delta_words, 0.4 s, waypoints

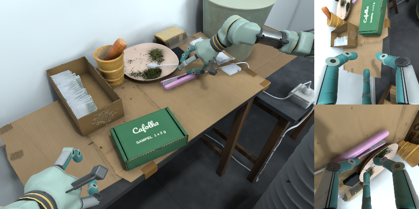R 96 566 742, -64 74 19, -71 -67 21, 40, tips 0 -28 147, 24 14 146, -25 14 147. L -173 449 229, 2 71 71, 85 36 -38, 51, tips 0 33 147, 29 -17 147, -29 -17 147. Base. Camera 619, -1 72 69, 100 2 0

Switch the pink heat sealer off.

R down 2 tipaway 0 open 4t500494501i500500500m500500499 L right 0 tipaway 0 close 1t500500500i500500500m501501500 B500500500
